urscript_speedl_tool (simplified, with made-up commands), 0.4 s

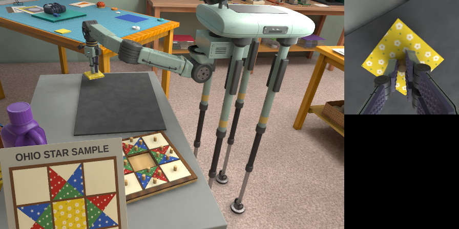R -404 662 1481, -1 100 0, 25 0 97, 10. Base. Camera 750, 4 53 85, 100 -7 0

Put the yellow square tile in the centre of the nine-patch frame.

speedl(in_tool([-0.162, -0.180, -0.011, -0.01, 0.01, 0.05]), a=5)
rq_move(254)
set_base([0.000, 0.000, 0.000])
